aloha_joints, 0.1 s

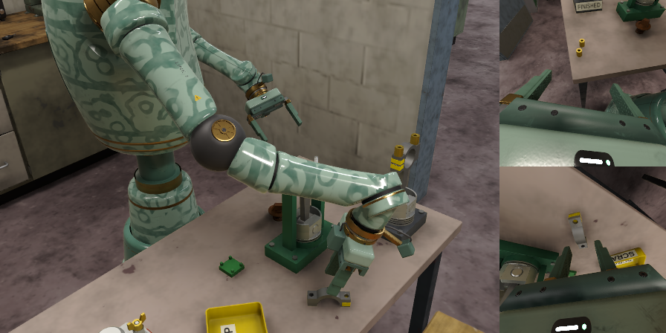R joints 39 42 -43 53 96 -113 -137, 396 -448 867, -35 4 -94, -10 -100 -1, 44. L joints -7 43 -32 103 84 -28 118, 346 169 875, 47 -67 -57, -87 -44 -20, 110. Torso joints 470. Base. Camera 249 -1158 1555, 0 86 -52, 100 -2 -4
[-0.125, 0.753, -0.558, 1.792, 1.466, -0.494, 2.053, 1.00, 0.678, 0.726, -0.749, 0.924, 1.682, -1.974, -2.400, 0.40, 0.470, 0.000, 0.000, 0.000]

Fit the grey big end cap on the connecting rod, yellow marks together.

[-0.124, 0.753, -0.558, 1.791, 1.468, -0.494, 2.051, 1.00, 0.678, 0.703, -0.755, 0.885, 1.643, -1.940, -2.435, 0.40, 0.470, 0.000, 0.000, 0.000]
